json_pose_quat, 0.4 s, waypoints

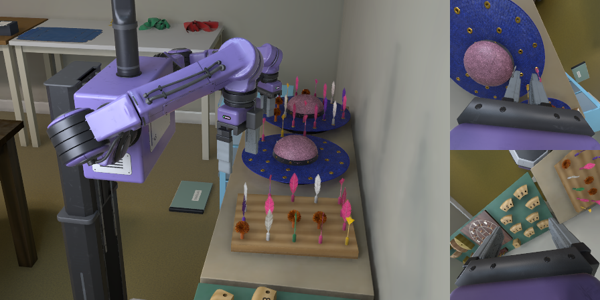R 402 -331 439, 0 0 -100, 39 92 0, 94. L 384 496 197, 0 1 -100, -74 67 0, 22. Base. Camera 547 -1324 965, -15 88 -45, 98 17 0
{"right": {"position": [0.402, -0.331, 0.439], "rotation": [0.001, 0.198, 0.980, 0.000], "gripper": 0.094}, "left": {"position": [0.384, 0.496, 0.197], "rotation": [0.002, -0.403, 0.915, 0.002], "gripper": 0.022}, "base": [0.000, 0.000, 0.000]}

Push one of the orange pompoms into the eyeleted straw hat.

{"left": {"position": [0.429, 0.339, 0.187], "rotation": [0.002, -0.403, 0.915, -0.001], "gripper": 0.050}}
